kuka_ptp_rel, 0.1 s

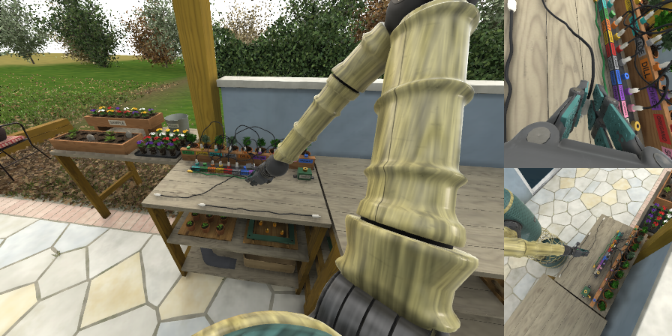R joints 158 34 -15 133 -1 21 115, 644 -429 92, 67 2 -74, 38 -86 32, 12. Torso joints 569. Base. Head -36 35. Camera 121 -52 615, 66 -48 -57, -59 -81 0

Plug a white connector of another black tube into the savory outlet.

PTP_REL {A1 -0.76, A2 1.75, A3 1.37, A4 0.08, A5 0.38, A6 4.36, A7 0.71}
GRIP(0.0)
